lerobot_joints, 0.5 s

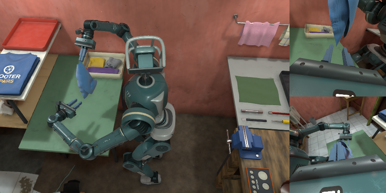R joints 110 54 -67 101 132 -70 -19, 415 -104 1274, 16 83 -54, 98 -19 0, 1. L joints 66 28 -66 70 144 -81 -84, 470 12 1002, -44 -87 -20, -89 45 0, 30. Torso joints 363. Base. Camera -63 914 2274, 7 -61 -79, -100 -9 -1
{"right_j1.pos": 109.6, "right_j2.pos": 54.1, "right_j3.pos": -67.2, "right_j4.pos": 101.5, "right_j5.pos": 132.1, "right_j6.pos": -70.0, "right_j7.pos": -19.4, "right_grip.pos": 1, "left_j1.pos": 66.4, "left_j2.pos": 28.0, "left_j3.pos": -66.1, "left_j4.pos": 70.1, "left_j5.pos": 143.8, "left_j6.pos": -81.1, "left_j7.pos": -84.3, "left_grip.pos": 27, "t1.pos": 362.8, "forward.pos": 0.0, "left.pos": 0.0, "turn_left.pos": 0.0}

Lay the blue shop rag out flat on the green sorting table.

{"right_j1.pos": 109.5, "right_j2.pos": 54.1, "right_j3.pos": -67.2, "right_j4.pos": 101.6, "right_j5.pos": 132.2, "right_j6.pos": -70.0, "right_j7.pos": -19.5, "right_grip.pos": 0, "left_j1.pos": 64.9, "left_j2.pos": 26.0, "left_j3.pos": -68.5, "left_j4.pos": 75.4, "left_j5.pos": 142.5, "left_j6.pos": -73.7, "left_j7.pos": -83.1, "left_grip.pos": 27, "t1.pos": 363.7, "forward.pos": -0.1, "left.pos": 0.0, "turn_left.pos": 0.0}
